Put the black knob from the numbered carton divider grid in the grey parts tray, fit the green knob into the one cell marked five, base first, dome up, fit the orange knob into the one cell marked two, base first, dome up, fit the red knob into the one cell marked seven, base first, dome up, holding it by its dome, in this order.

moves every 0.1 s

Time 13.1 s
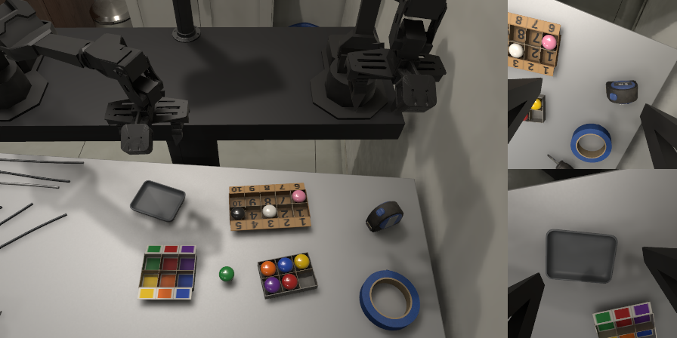C555 R452662377498600501600502502066 L556631373500600501600500502066

R501488500499500498500 L500495500498500500476
R495487500498500497500 L496498499498502500500
R485485501 L490503498497505500500
R473483502 L482510496497508500500
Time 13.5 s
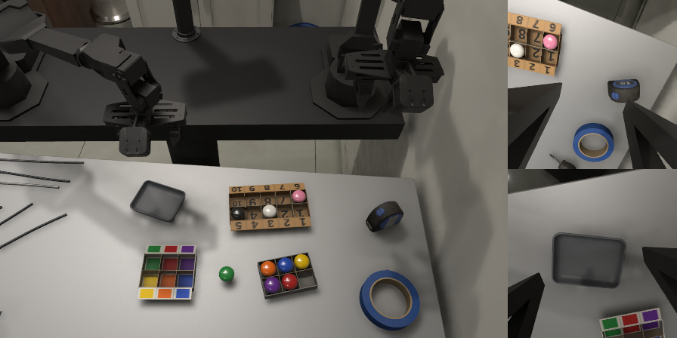C555 R450663377497600502600503502066 L555632373500600500600500499042

R456480503497499496500 L472520492497512500500
R443485505 L463528489496514500500
R434488508498500497500 L455534487496515500500
R431489511499500498500 L450537487495515501500
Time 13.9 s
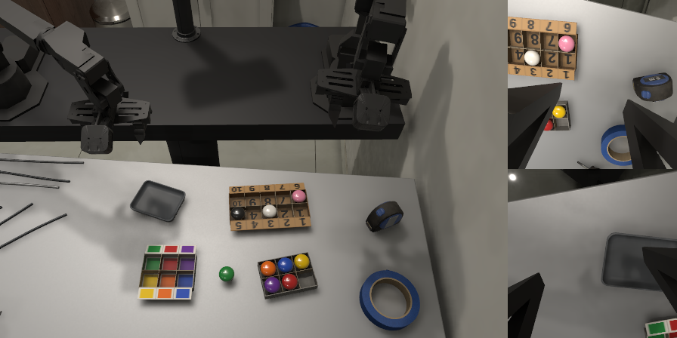C555 R432662379498600501600502503066 L543641369500600497599499485042

R431490512 L447538486495515501500
R435492513 L446538485495514501500
R444493512499500498500 L446539485495515501500
R457492510 L445540486495515501500
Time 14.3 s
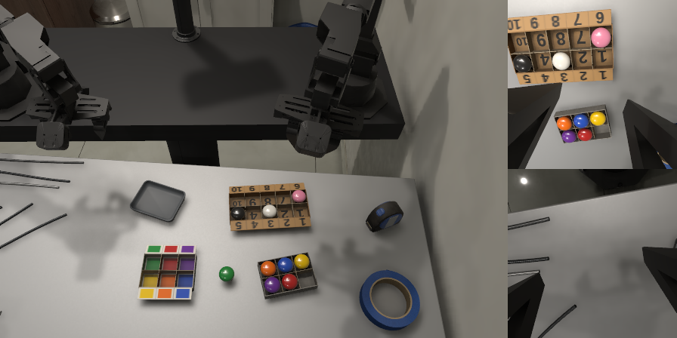C555 R411663383497600502600503504066 L526654364498600492595499469042

R475489506 L445539487494515501500
R489489503 L445538487494515501500
L445538487493515502500
L446538487493515502500
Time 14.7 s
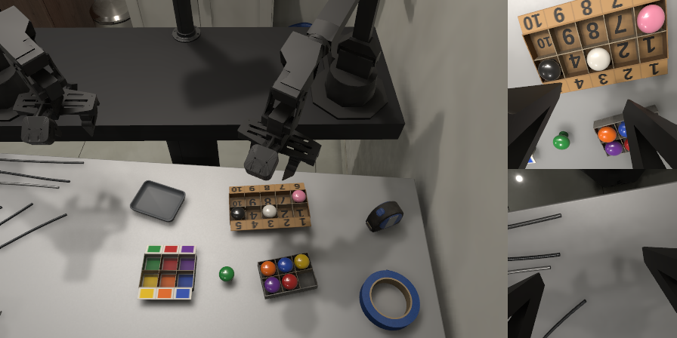C555 R406664385496600503600504504066 L510668361497599488588498453042

L447539487493515502500
L450541490494515502500
L458540492495515501500
L468536494495514501500
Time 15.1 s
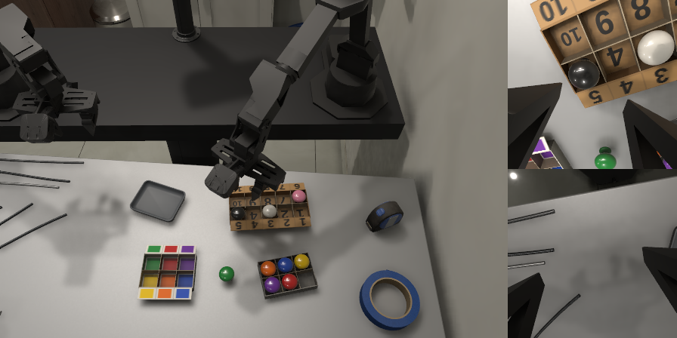C555 R406664385496600503600504504066 L495684359494599485579496439042

L480526494496510501500
L488516494497506502500
L493507495
hold
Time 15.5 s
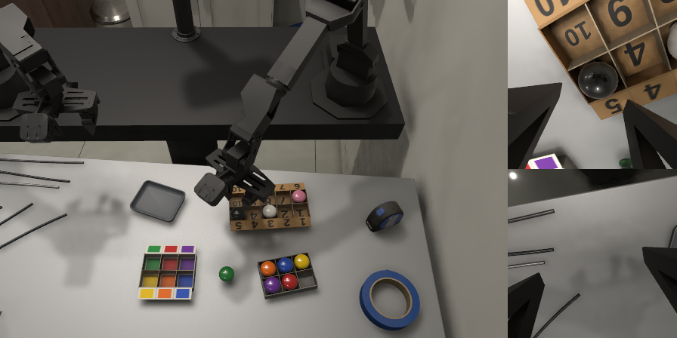C555 R406664385496600503600504504066 L492690358493598484575495434042

hold
hold
L497501493
L496506488
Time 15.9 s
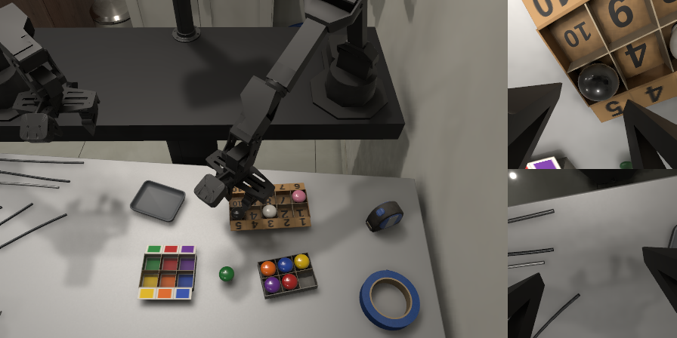C555 R406664385496600503600504504066 L492692358493599484575495434042

L496509487
L497507488498499502500
L497504491
L496501493498499502486
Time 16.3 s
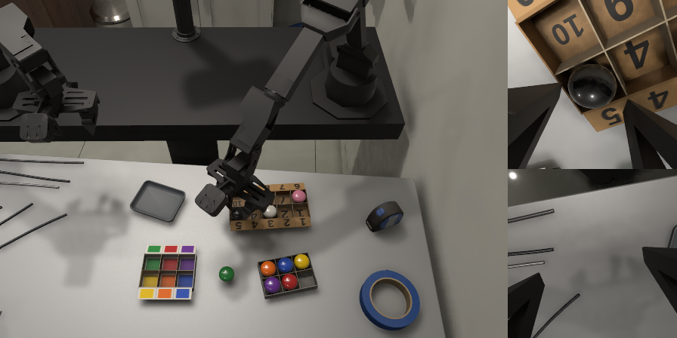C555 R406664385496600503600504504066 L492696356493599484575495434042

hold
hold
L497495495498500501497
hold
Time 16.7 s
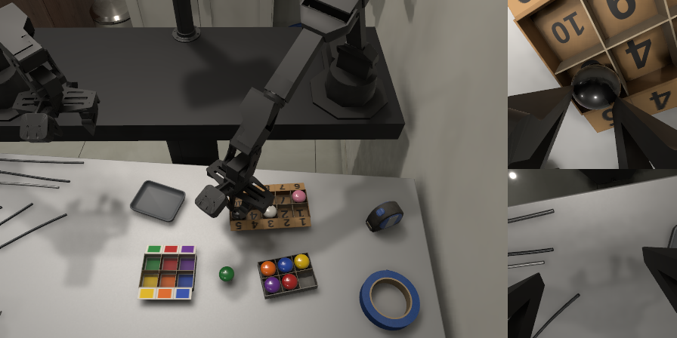C555 R406664385496600503600504504066 L492696356493598484575495434027

hold
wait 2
L497496496499500501512
hold
hold
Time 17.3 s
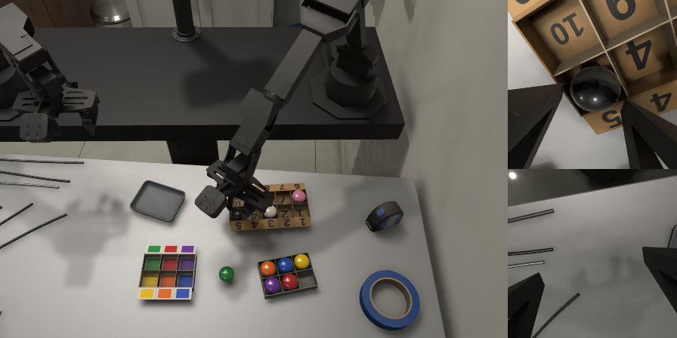C555 R406664385496600503600504504066 L492697356493599484575495434039

hold
L498495496
L499497497500500500500
L500499498500500500489
hold
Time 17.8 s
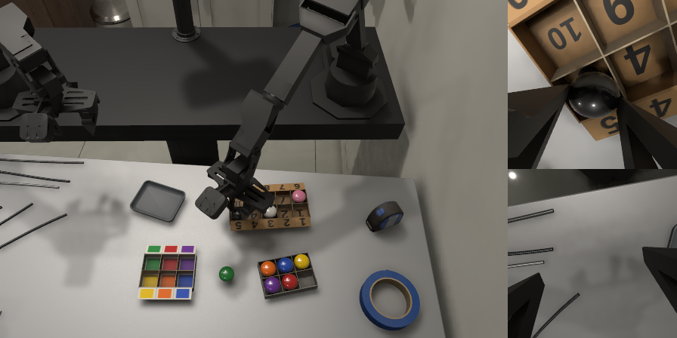C555 R406664385496600503600504504066 L492698356494599485575494434031

hold
L498496497499500501495
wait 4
L497481496498499502500
L495467495497499502500
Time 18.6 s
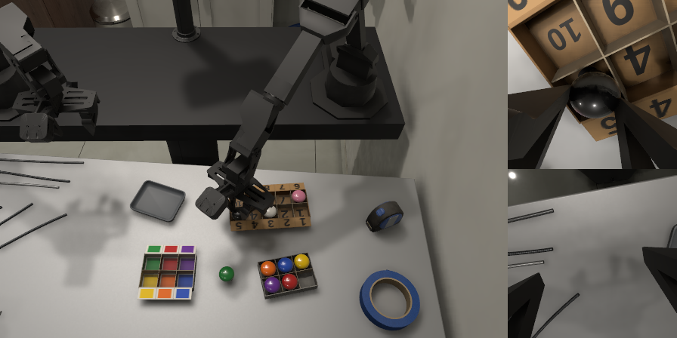C555 R406664385496600503600504504066 L492698356494599485575495434031

L486453497496497503500
L473444499495496504500
L453453505495496503500
L438469511497496502500
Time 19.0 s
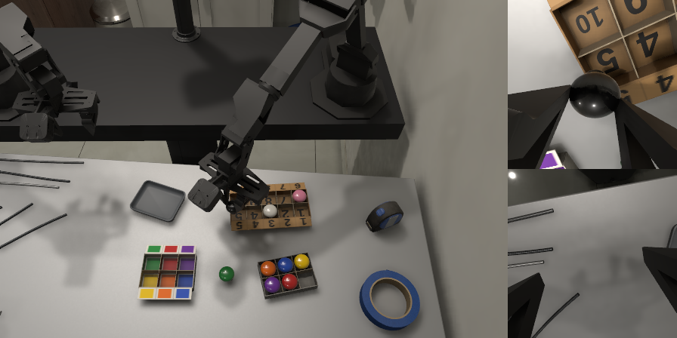C555 R406664385496600503600504504066 L488689357495599485578494438031

L429483513498496502500
L427494514499496501500
L428494512498495502500
L429493512497495502500
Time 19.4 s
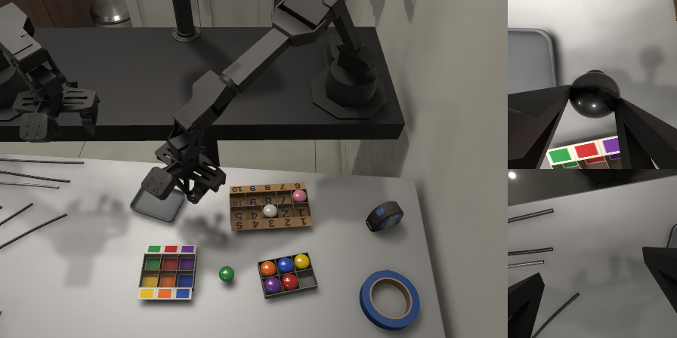C555 R406664385496600503600504504066 L465687361496599484582494443031

L436495511497495502500
L446498510497495502500
L462501506498496503500
L476501501
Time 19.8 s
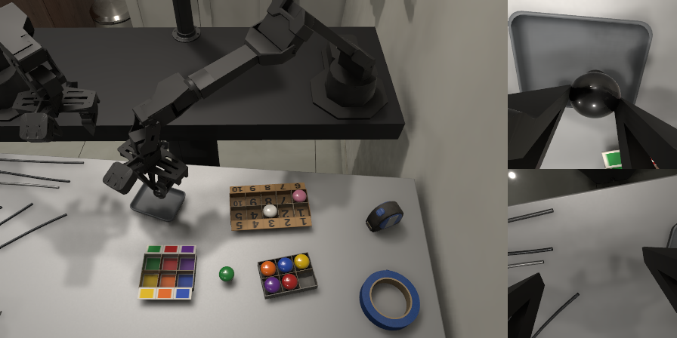C555 R406664385496600503600504504066 L447689366496598482585494448031

L487498497498499503500
hold
hold
hold
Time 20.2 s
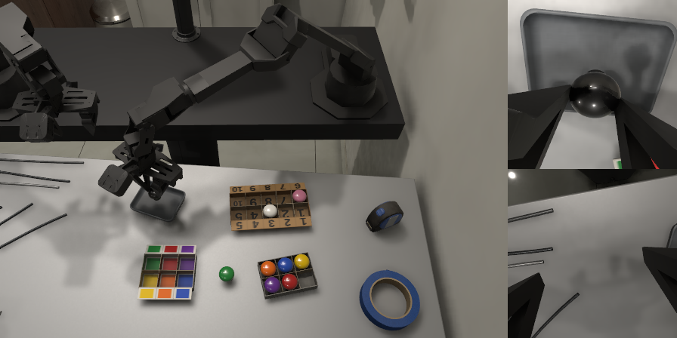C555 R406664385496600503600504504066 L445691366496598482585494448031

L496501498499500502500
L498511499499500501500
L499515500
L500514502
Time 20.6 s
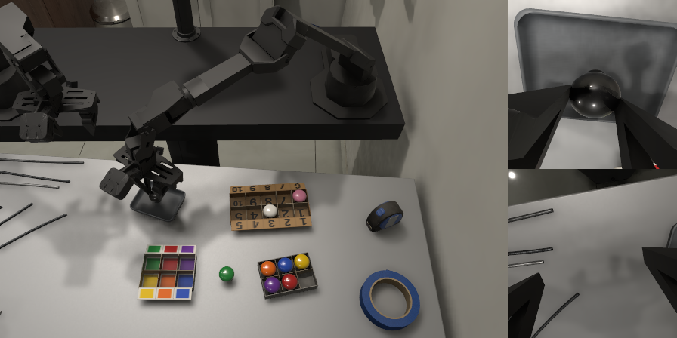C555 R406664385496600503600504504066 L445694365496598482586494448031

L499507501
L498502501499500501512
L497497500
L497496500
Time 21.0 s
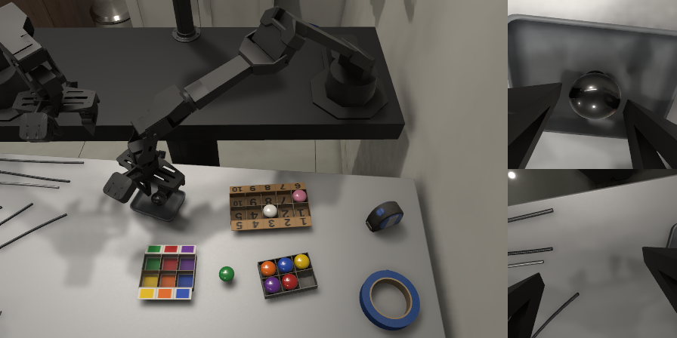C555 R406664385496600503600504504066 L446697366496598482586494449043

L497494500
hold
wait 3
L494473499497499503500
L494457496496497504500
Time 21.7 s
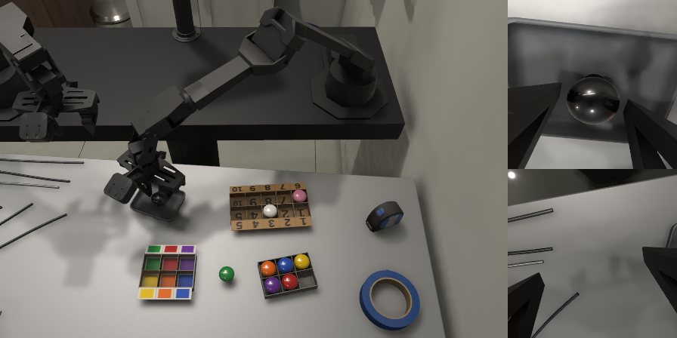C555 R406664385496600503600504504066 L446698366497598482586494449043

L502447487493492506500
L513443475489486507500
L528449461487481507500
L542461449486479506500
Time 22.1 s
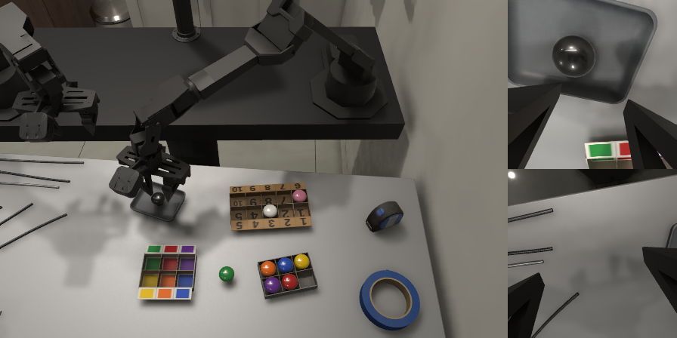C555 R406664385496600503600504504066 L449689362497597475592492461043

L549470442486479506500
L550474440486479506500
L549477441486479506500
L546479443486480506500
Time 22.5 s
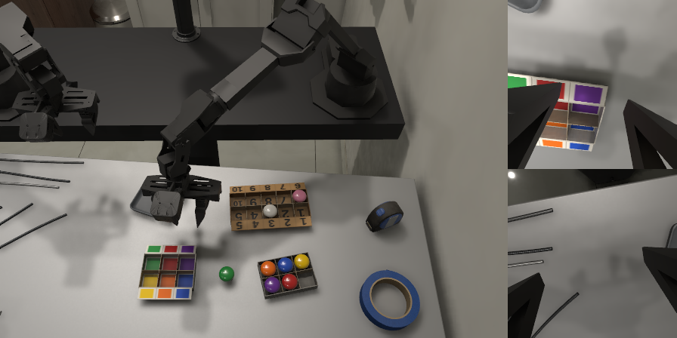C555 R406664385496600503600503504066 L468688342504593462599492489043

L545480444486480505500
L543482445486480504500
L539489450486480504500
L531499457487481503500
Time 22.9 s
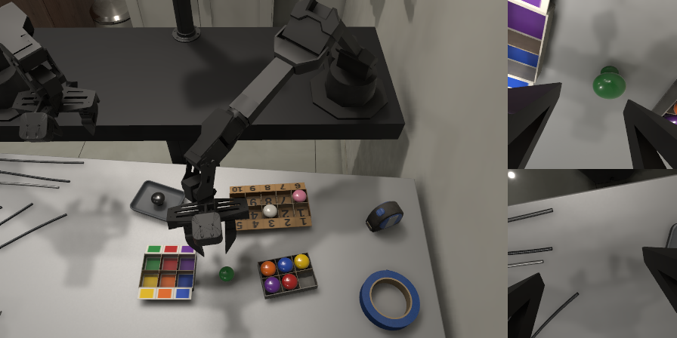C555 R406663385496600503600503504066 L483687326511587452599495514043

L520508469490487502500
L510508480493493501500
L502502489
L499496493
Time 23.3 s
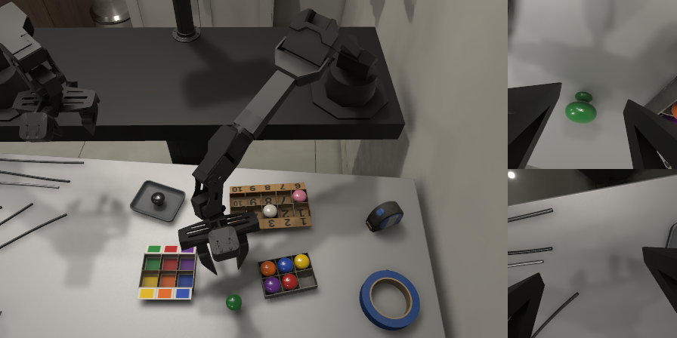C555 R406663385496600503600503504066 L488691321516584449597496523043

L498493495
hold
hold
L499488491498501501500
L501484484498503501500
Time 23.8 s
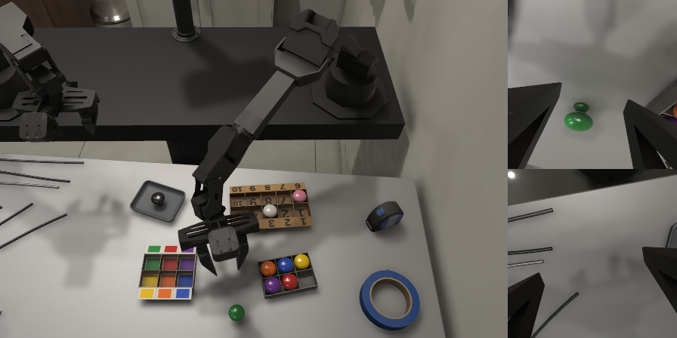C555 R406663385496600503600503504066 L488692321516584448597496523043

L504483473499504501500
L509484464499504501500
L512489460499503501500
L513491461499503501500
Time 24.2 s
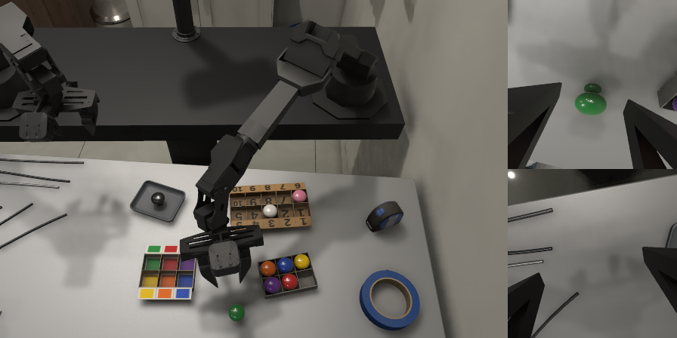C555 R406663385497600503600503504066 L489690313513585448598495517043

L508493469
L503493478498502502500
hold
L497491493
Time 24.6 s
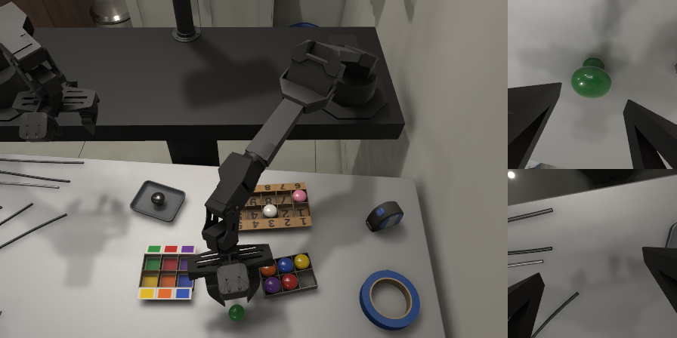C555 R406663385497600503600503504066 L493691305513585449599494515043

hold
hold
L498483491497505502500
L499479486497510502500
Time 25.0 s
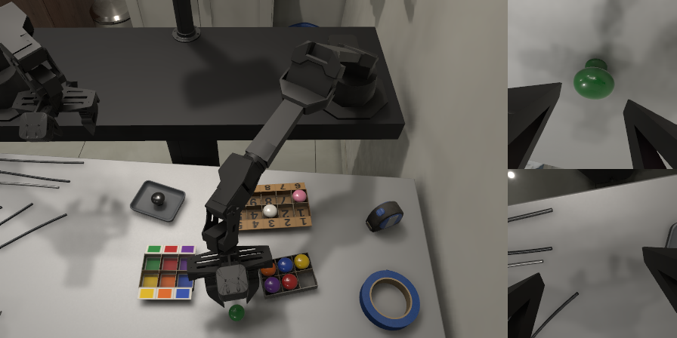C555 R406663385497600503600503504066 L492691305512585449599494513043

L500481483497510502500
L501484482496506503500
L500487485
hold
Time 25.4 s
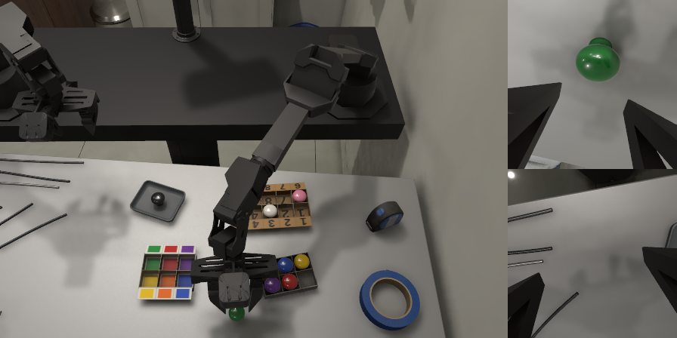C555 R406663385497600503600503504066 L493690301507585447600495504043

hold
hold
L496496498498501501500
L495504500
L495509501499501500500
